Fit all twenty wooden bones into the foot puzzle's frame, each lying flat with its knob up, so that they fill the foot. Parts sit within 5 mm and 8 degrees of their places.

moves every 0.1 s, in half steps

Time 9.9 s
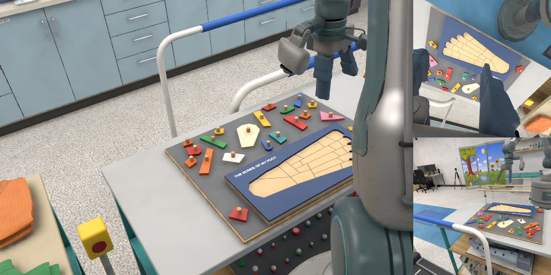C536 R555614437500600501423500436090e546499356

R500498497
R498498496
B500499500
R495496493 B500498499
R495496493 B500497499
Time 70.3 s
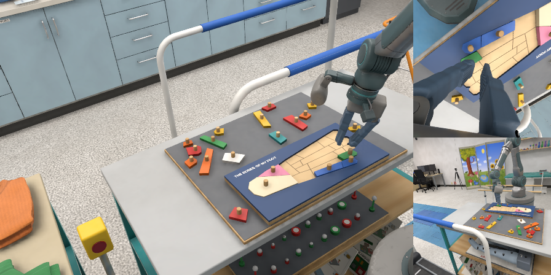C536 R572660454479597507407478529017e597534380

R398498529501442502500
R387500533501434502500
R380500534500430502500
R380498535500428502500
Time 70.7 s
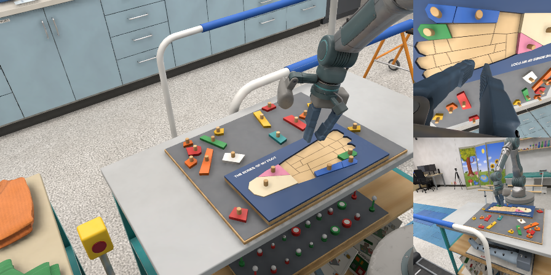C536 R550661460478598497403478487017e589539392

R379498534500430502500
R381498534499430504500
R381500535499430504500
R382498536500428504500
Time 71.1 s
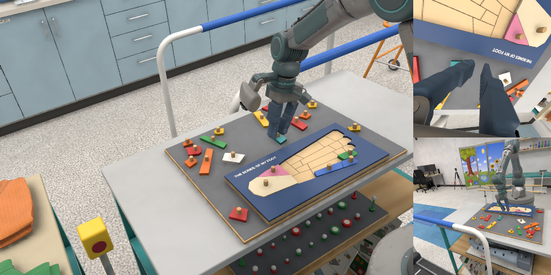C536 R527661467482597486421477443017e576547405

R383498536501430503500
R383498536500430503500
R383500537500430503500
R388500537500432503500
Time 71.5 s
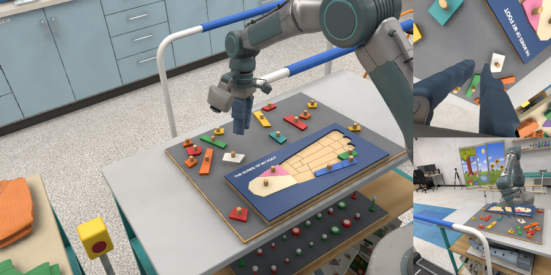C536 R503660475490597479458477412017e559562416

R401498531501440502500
R420500525501450502500
R446508516501466502500
R470514513500480502500
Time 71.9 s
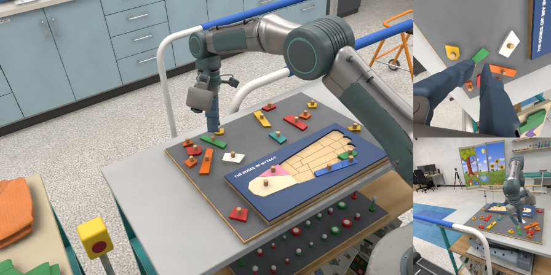C536 R486661480498597477492477403017e546579423

R489512506
R496506501
hold
hold
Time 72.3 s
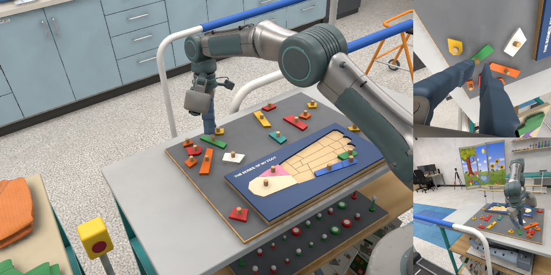C536 R484663481498597477495477403017e545582424

R504498500
hold
hold
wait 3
R504496499
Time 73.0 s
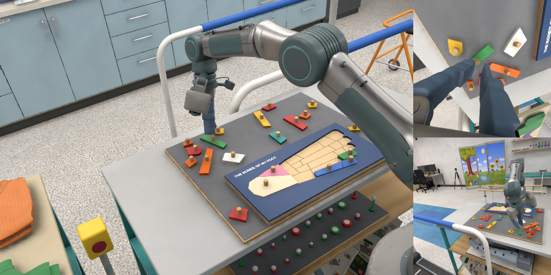C536 R484663481498597477495477403017e545582424

hold
hold
hold
R512508496
R520516497
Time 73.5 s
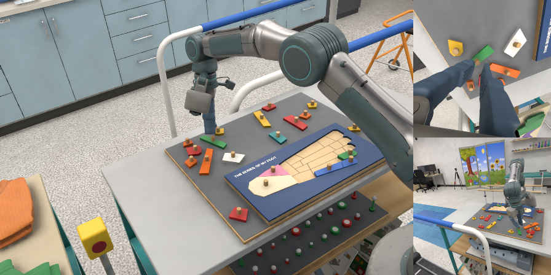C536 R485664481498597477495477403017e545582424

R522524497
R514526498
R508526499500498500500
R504522499
